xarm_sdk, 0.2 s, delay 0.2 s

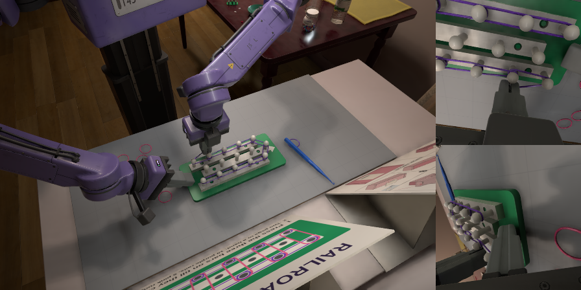R 444 -158 32, 20 76 -62, -15 -60 -78, 0. L 409 -74 55, -13 3 -99, -25 -97 0, 2. Base. Camera 760 -314 612, -48 38 -79, 64 77 -1
right.set_servo_cartesian([443.7, -157.5, 32.5, -128.5, -0.3, -14.5])
right.set_gripper_position(0)
left.set_servo_cartesian([408.9, -73.5, 55.1, 179.9, 7.9, -14.2])
left.set_gripper_position(14)
base.move(0.0, 0.0, 0.0)

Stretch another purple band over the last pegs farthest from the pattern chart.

right.set_servo_cartesian([443.2, -157.3, 22.7, -129.5, 0.0, -14.4])
right.set_gripper_position(2)
left.set_servo_cartesian([409.7, -74.9, 54.0, 180.0, 8.3, -14.2])
left.set_gripper_position(87)
base.move(-0.1, 0.0, 0.0)
